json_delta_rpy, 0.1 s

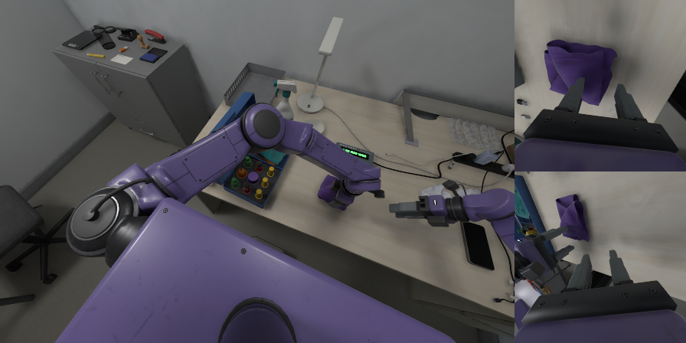R 449 -339 119, -6 56 -83, 7 -82 -56, 34. L 442 -156 54, 8 0 -100, -100 4 -8, 56. Base. Head 25 62. Camera 108 27 697, 43 20 -88, 42 -91 0

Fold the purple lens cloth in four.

{"left": {"position": {"x": 0.6, "y": 0.1, "z": -7.8}}}
